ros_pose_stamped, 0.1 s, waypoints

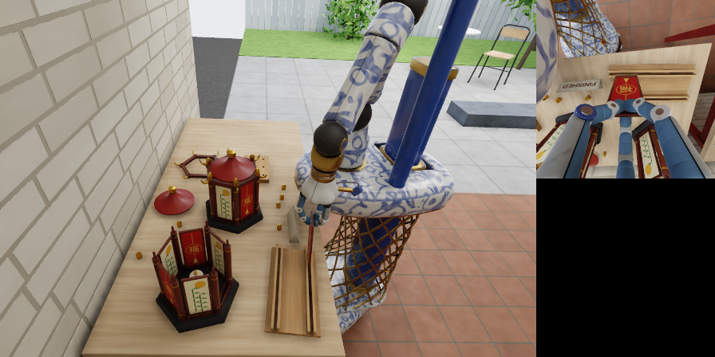R 242 270 193, 1 -1 -100, 70 71 0, 2, tips 0 -9 145, 6 2 145, -11 6 147. Base. Camera 485 822 765, -16 -79 -60, -99 17 4
pose: {position: {x: 0.2424, y: 0.2697, z: 0.1933}, orientation: {x: 0.378, y: 0.926, z: -0.004, w: 0.006}}
gripper: {position: 0.0024}
thumb: {thumb_x: 0.0000, thumb_y: -0.0088, thumb_z: 0.1453}
index: {index_x: 0.0062, index_y: 0.0015, index_z: 0.1454}
middle: {middle_x: -0.0108, middle_y: 0.0062, middle_z: 0.1470}
base: {forward: 0.0000, left: 0.0000, turn_left: 0.000}

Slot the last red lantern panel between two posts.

pose: {position: {x: 0.2825, y: 0.2850, z: 0.1992}, orientation: {x: 0.374, y: 0.927, z: -0.002, w: 0.002}}
gripper: {position: 0.0000}
thumb: {thumb_x: 0.0000, thumb_y: -0.0011, thumb_z: 0.1410}
index: {index_x: -0.0058, index_y: -0.0016, index_z: 0.1384}
middle: {middle_x: 0.0049, middle_y: -0.0027, middle_z: 0.1380}
base: {forward: 0.0002, left: 0.0001, turn_left: 0.000}
